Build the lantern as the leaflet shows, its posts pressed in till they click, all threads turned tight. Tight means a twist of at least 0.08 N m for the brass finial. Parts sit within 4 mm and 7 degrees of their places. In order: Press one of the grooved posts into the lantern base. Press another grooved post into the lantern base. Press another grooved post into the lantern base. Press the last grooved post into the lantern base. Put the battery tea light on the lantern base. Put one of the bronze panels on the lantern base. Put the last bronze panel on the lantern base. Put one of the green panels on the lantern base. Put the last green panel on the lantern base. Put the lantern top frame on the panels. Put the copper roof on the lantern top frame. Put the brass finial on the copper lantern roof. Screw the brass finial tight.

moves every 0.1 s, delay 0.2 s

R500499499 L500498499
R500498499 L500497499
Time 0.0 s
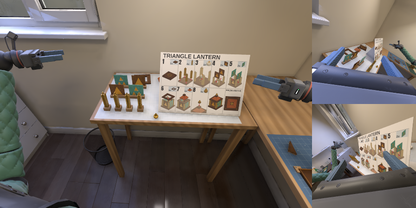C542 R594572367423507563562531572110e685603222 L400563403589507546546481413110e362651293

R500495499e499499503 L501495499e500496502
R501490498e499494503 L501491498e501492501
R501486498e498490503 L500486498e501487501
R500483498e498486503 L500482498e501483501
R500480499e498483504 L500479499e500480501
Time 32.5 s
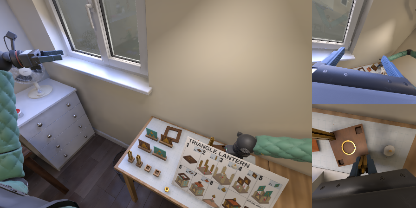C542 R610702358502598521600500491018e680572273 L400563402589507545546481413110e362651291

R501497498
R501489497
R500477496e502489499
R500463494e505480495
R498452493e506475493
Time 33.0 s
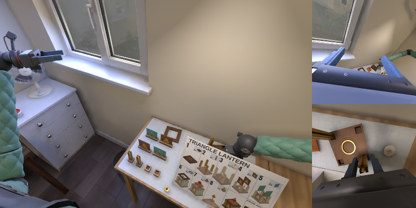C542 R611700357502598521600500491038e681570272 L400563402589507545546481413110e362651291

R493447495500499500500e506474493
R485446499501497500500e503476498
R474453506501494500500e496479512
R463463512501491501500e489484525
R455472519501489501500e483491535
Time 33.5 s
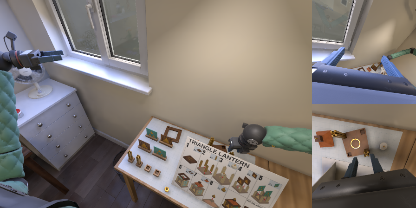C542 R607678356502598522600500493038e684559268 L399563402589507545546481413110e362652292

R452480522502489501500e477495542
R450489523502488501500e474499545
R449493523502488501500e472502546 Le500500504
R449496522502488501500e470504544
R447497522503487501500e467506544
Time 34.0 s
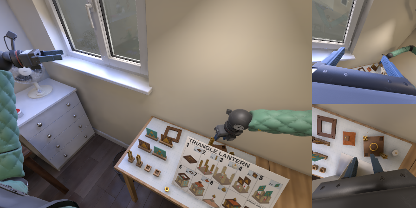C542 R582664367496597524599501513038e673553288 L400563402589507545546481413110e362651292

R447499520503487501500e466507542 Le500498502
R447499518503487501500e464507541
R446499516503487501500e463507539
R444496514503486501500e464504536
R444498509502485502500e464507533
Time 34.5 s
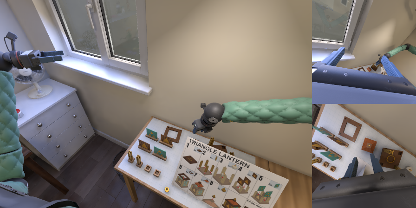C542 R554664378489596526593501536038e657555308 L400563402589507545546481413110e362651291

R444498504502485502506e463509531
R444498499503485502500e463508529
R444497493503485502500e464505527
R446498486503485502500
R447497479503484502500
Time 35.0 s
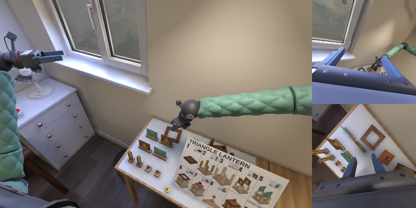C542 R528664381481595526582501557044e643558320 L400564401589507545546481413110e363652291

R451498471502485502500e470507518
R455498464502486502500e472506516
R461499459502487502500e478509512
R463503454501487502500e479512511
R468511457501489502500e477518510
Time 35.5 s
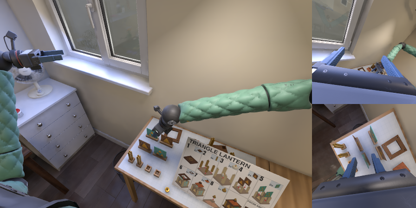C542 R499663368470593523562500579044e627561330 L401564401589507545546481413110e363652291

R472521463501490501500e477524509
R477531472501492501500e478530507
R483535483501495501500e481532504
R491533491e486527502
R496524495
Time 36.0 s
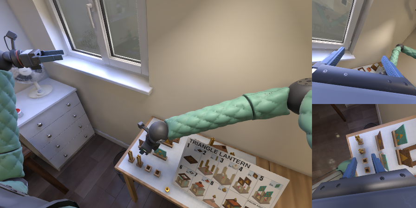C542 R484674350465592519547500588044e617573334 L401563401589507545546481413110e363651291

R499511498
hold
R501499499
hold
hold
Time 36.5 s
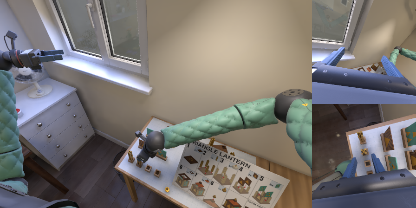C542 R482682349464591519546500589044e615579334 L401563401589507545546481413110e363651291

hold
R497507500
R493517502
R490525503
R489528505500499500500e480519503
R490528505e480517503
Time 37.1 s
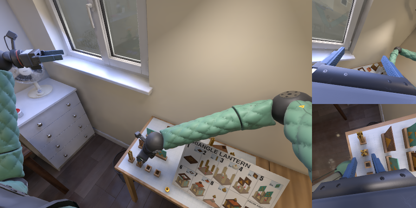C542 R480686349464591519546500589044e614582334 L401563401589507545546481413110e363651291

R490525504e482517502
R493518502e486514501
R496510501e490508501
R499504500e493504501
Re495503501
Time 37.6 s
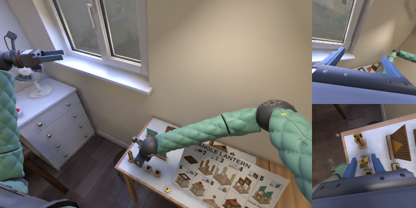C542 R475700352464591518545500589044e606591334 L401564401589507545546481413110e364651291

hold
R500499498500500500460
R500499499500500500460
R500499499500500500460
R501498499500500500479
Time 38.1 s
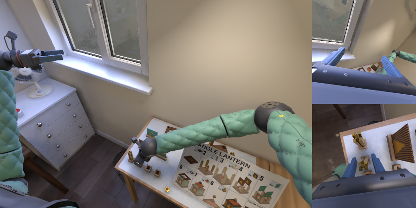C542 R474701352464591518545500589043e606592334 L401563401589507545546481413110e363651291

R501498498
hold
hold
hold
R500489499
R501478499e499485505
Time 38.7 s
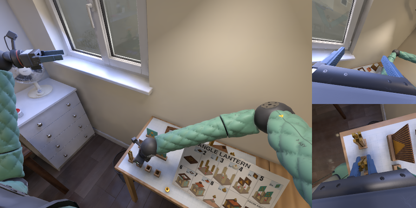C542 R474701352464591518545500589018e606592334 L401563401589507545546481413110e363651291

R502464500e502474507
R505454502e506466507
R510449507500499500500e509460506
R516451513500498500500e513456504
R523458520500498500500e516456501
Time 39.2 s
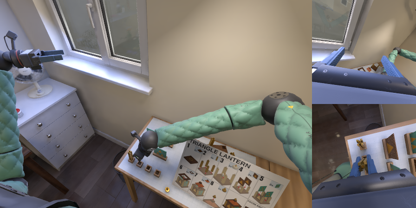C542 R476686353464591518545500589018e608583336 L401563401589507545546481413110e364651291

R529465526500497500500e519462497
R535477531500496500500e521469494
R538487534500496500500e519477493
R540495535500496500500e519483492
R541500533500496500500e516492492
